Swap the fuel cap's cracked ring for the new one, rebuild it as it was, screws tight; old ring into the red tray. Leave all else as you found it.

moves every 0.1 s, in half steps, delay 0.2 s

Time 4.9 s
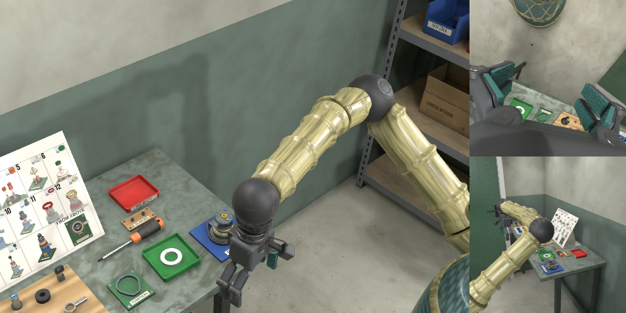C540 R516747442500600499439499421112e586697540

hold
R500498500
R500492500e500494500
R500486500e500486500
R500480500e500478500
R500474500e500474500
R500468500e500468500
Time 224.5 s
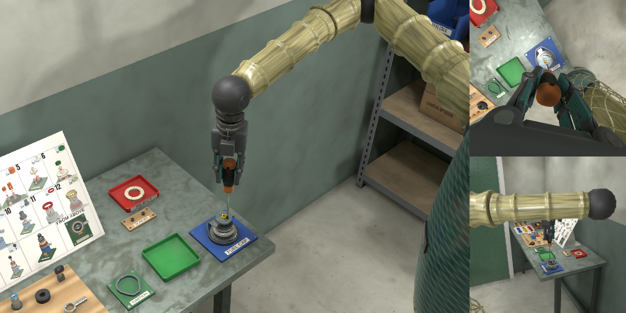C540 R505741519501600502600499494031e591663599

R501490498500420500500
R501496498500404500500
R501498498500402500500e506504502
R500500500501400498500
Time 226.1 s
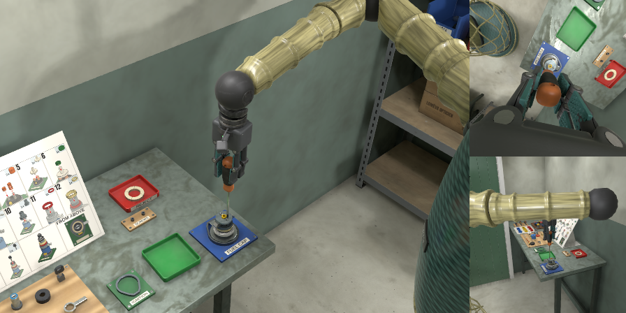C540 R505739520499600499408499540031e594661600

R499498497501400498500
R499500497498400499500e498504499
R499498497498400499500
R500498500500400500500
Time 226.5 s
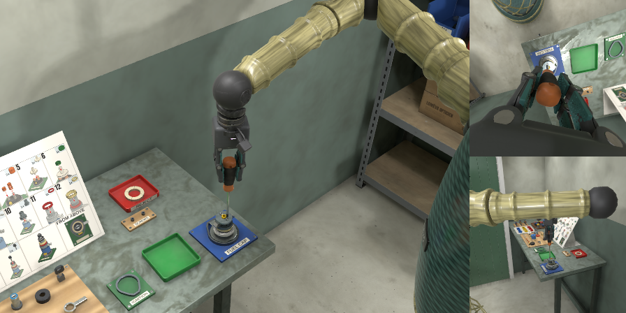C540 R505739520500600498406500466031e593661600

R500498500500400500500
R502500496501400498500e493500497
R500498496501400498500
R499498497500412500500
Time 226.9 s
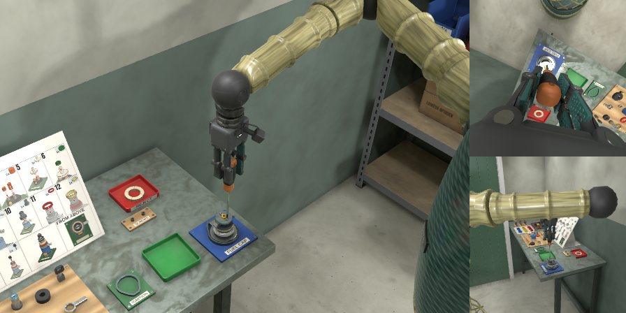C540 R505739520502600499456500410031e592660599

R500500500500436500500
R501504498500460500500e496508498
R501508498
R501510498500512500500
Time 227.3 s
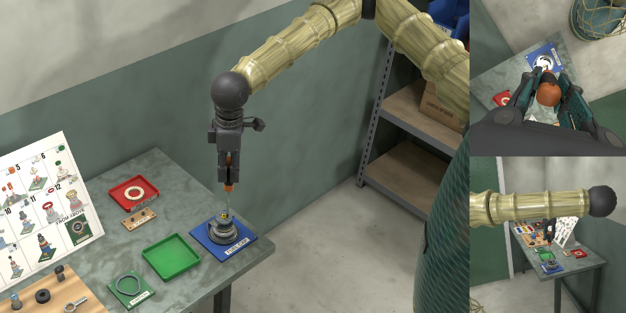C540 R504740519502600500505500400031e591660599

R500504500500546500500
R500500500500574500500
R500500500500592500500e506502502
R501500498502598501500
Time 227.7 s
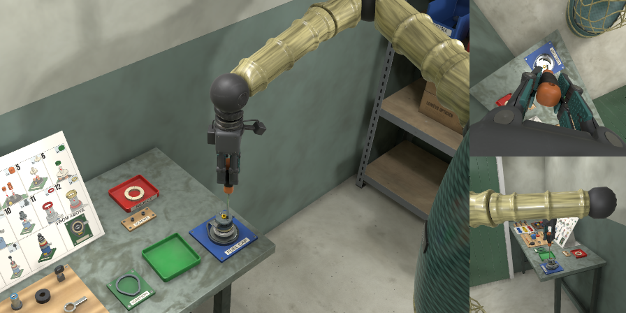C540 R505741520502600499475500403031e592660599

R501500498502602501500e504508502
R500500500500600500500
R500500500499600502500
R500502500501600503500
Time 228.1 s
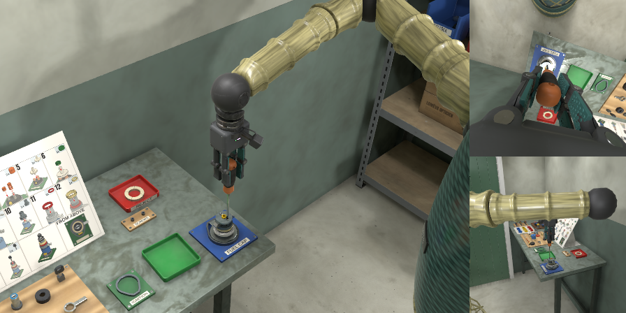C540 R505741520501600498411500455031e592661600

R501502498502600501500e502506501
R501502498502602501500
R500502500501600503500
R500504500501602503500
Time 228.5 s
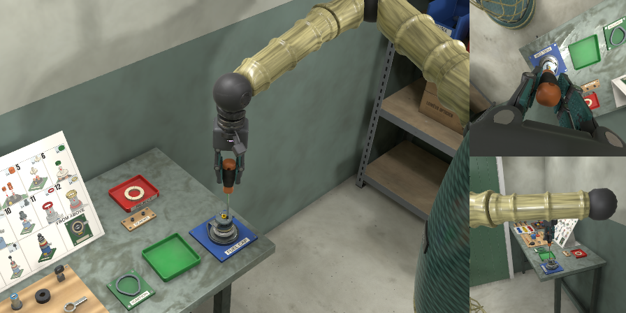C540 R505741519500600499402500520031e593662600

R500504500501602503500e502510501
R500504500502602501500
R500504500500602500500
R500504500502602501500
